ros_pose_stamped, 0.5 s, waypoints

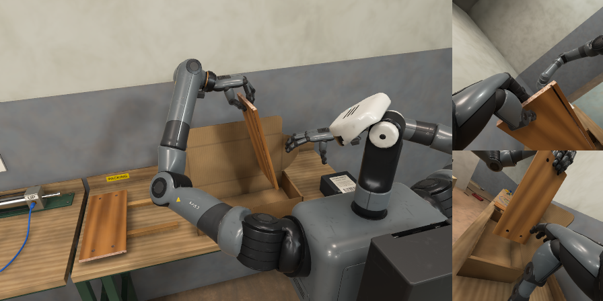R 563 -129 1055, 13 35 -93, 31 87 38, 96, tips 17 -29 114, 31 122 113, 6 123 115, -20 123 111. L 555 97 1304, -1 -52 -85, 2 85 -52, 7, tips 16 -28 123, 24 -51 125, 6 -51 124, -13 -50 121. Base. Camera -367 383 1688, 85 -19 -50, -24 -97 -5
right_pose: {position: {x: 0.5632, y: -0.1285, z: 1.0551}, orientation: {x: 0.169, y: 0.967, z: 0.189, w: 0.033}}
right_gripper: {position: 0.0960}
right_thumb: {thumb_x: 0.0167, thumb_y: -0.0295, thumb_z: 0.1138}
right_index: {index_x: 0.0308, index_y: 0.1217, index_z: 0.1135}
right_middle: {middle_x: 0.0056, middle_y: 0.1225, middle_z: 0.1149}
right_ring: {ring_x: -0.0196, ring_y: 0.1227, ring_z: 0.1109}
left_pose: {position: {x: 0.5551, y: 0.0965, z: 1.3045}, orientation: {x: -0.014, y: -0.962, z: 0.272, w: 0.004}}
left_gripper: {position: 0.0067}
left_thumb: {thumb_x: 0.0165, thumb_y: -0.0278, thumb_z: 0.1229}
left_index: {index_x: 0.0238, index_y: -0.0511, index_z: 0.1249}
left_middle: {middle_x: 0.0056, middle_y: -0.0509, middle_z: 0.1237}
left_ring: {ring_x: -0.0128, ring_y: -0.0496, ring_z: 0.1207}
base: {forward: 0.0000, left: 0.0000, turn_left: 0.000}

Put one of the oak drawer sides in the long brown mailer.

right_pose: {position: {x: 0.5641, y: -0.1074, z: 1.0637}, orientation: {x: 0.117, y: 0.972, z: 0.204, w: 0.025}}
right_thumb: {thumb_x: 0.0168, thumb_y: -0.0297, thumb_z: 0.1137}
right_index: {index_x: 0.0309, index_y: 0.1210, index_z: 0.1130}
right_middle: {middle_x: 0.0056, middle_y: 0.1226, middle_z: 0.1152}
right_ring: {ring_x: -0.0197, ring_y: 0.1231, ring_z: 0.1107}
left_pose: {position: {x: 0.5702, y: 0.0469, z: 1.2446}, orientation: {x: -0.050, y: -0.960, z: 0.275, w: 0.028}}
left_gripper: {position: 0.0000}
left_thumb: {thumb_x: 0.0201, thumb_y: -0.0600, thumb_z: 0.1106}
left_index: {index_x: 0.0219, index_y: -0.0310, index_z: 0.1145}
left_middle: {middle_x: 0.0056, middle_y: -0.0459, middle_z: 0.1212}
left_ring: {ring_x: -0.0128, ring_y: -0.0441, ring_z: 0.1180}
